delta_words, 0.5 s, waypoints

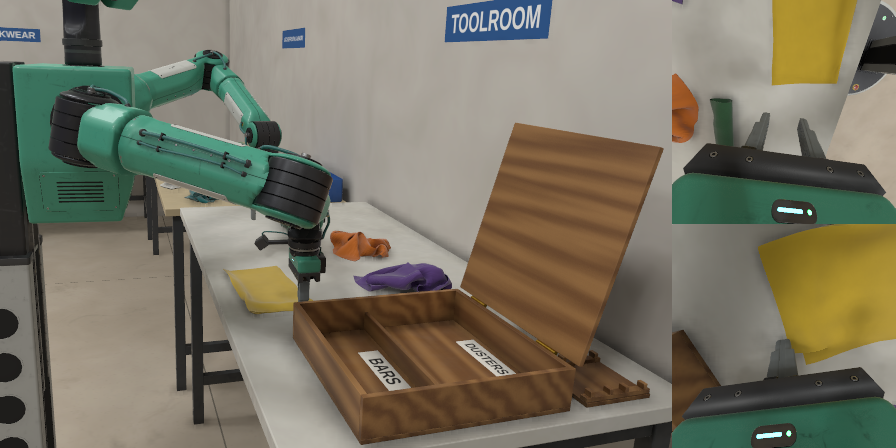R -52 515 1315, 0 100 0, -26 0 97, 0. L -176 392 1643, 1 100 -1, -97 0 -25, 42. Base. Camera 1378, 1 24 97, 100 -4 0

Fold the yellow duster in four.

R right 12 down 2 away 9 L down 1 tipaway 0 B500500500
